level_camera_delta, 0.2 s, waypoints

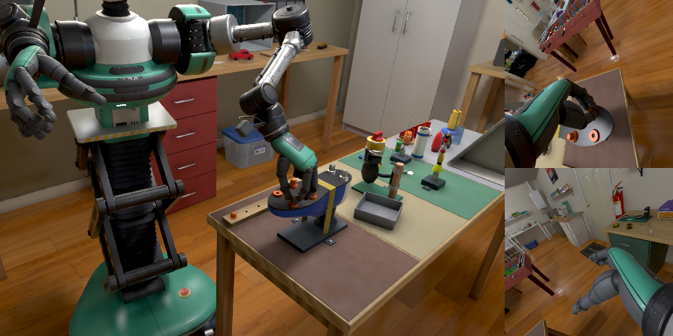R -254 205 557, 81 53 -25, -26 -6 -96, 96, tips 15 -12 123, 21 106 124, 4 106 125, -13 107 122, -28 104 102. L 112 446 728, 0 100 1, -90 -1 43, 6, tips 17 -37 124, 24 -56 125, 6 -59 125, -10 -40 60, -20 -40 54. Base. Camera 614, 2 46 89, 100 -5 0

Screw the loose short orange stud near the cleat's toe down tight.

R500500500500500500500 L501500501500554501494t499486495i499506498m499507497r500500498l500500499 B500500500
